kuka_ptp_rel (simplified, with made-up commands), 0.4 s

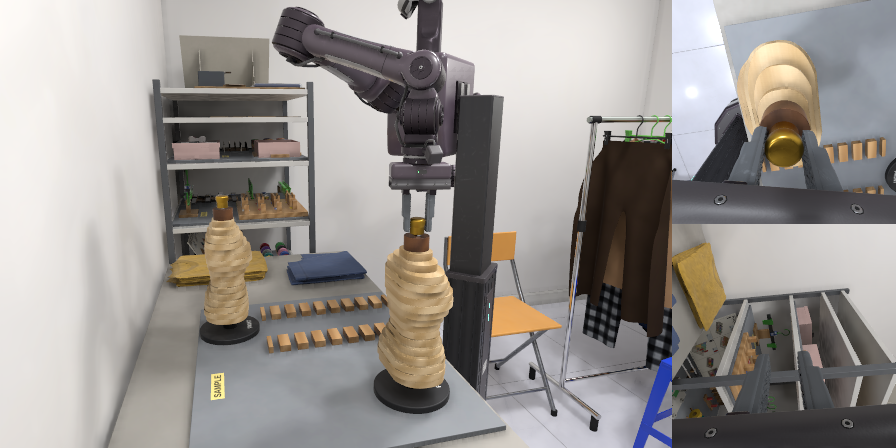R joints -19 87 -87 127 81 31 -46, 248 -249 363, 88 48 -1, 1 0 100, 24. L joints -44 117 -121 121 71 11 -160, -125 499 374, 0 0 -100, 85 52 0, 31. Torso joints 930. Base. Camera -438 1319 580, 51 -83 -23, -85 -52 0

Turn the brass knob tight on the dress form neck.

L: PTP_REL {A1 -0.24, A2 -0.10, A3 0.12, A4 -0.04, A5 0.16, A6 -0.06, A7 -4.11}
L: GRIP(41.7)
